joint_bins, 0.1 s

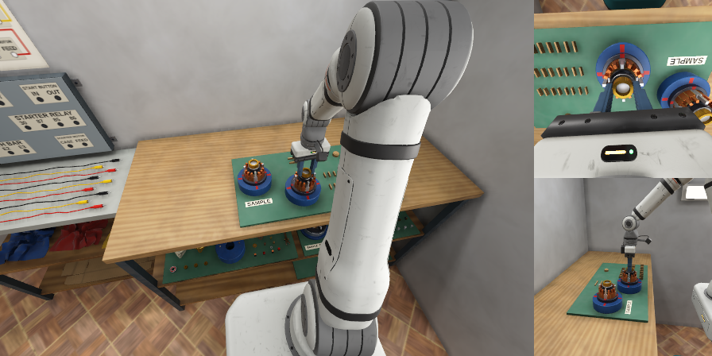R joints 11 17 118 0 45 165, 495 -85 132, 0 0 -100, -7 100 0, 34. Torso joints 451. Base. Camera 1 137 680, 66 -11 -74, -17 -99 0

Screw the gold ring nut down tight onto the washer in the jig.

128 128 128 128 128 128 115 128 128 128 128
